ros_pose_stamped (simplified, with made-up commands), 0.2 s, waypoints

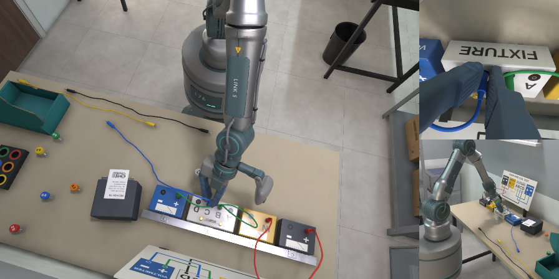R 559 226 63, 47 3 -88, 3 100 5, 9. Base. Camera 712 258 830, -39 -16 -91, -45 89 4
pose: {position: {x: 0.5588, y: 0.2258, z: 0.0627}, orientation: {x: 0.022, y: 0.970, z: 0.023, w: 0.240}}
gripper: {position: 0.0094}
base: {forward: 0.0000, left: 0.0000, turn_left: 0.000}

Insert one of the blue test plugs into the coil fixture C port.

pose: {position: {x: 0.5569, y: 0.2248, z: 0.0535}, orientation: {x: 0.023, y: 0.972, z: 0.020, w: 0.235}}
gripper: {position: 0.0046}
base: {forward: 0.0000, left: 0.0001, turn_left: 0.000}
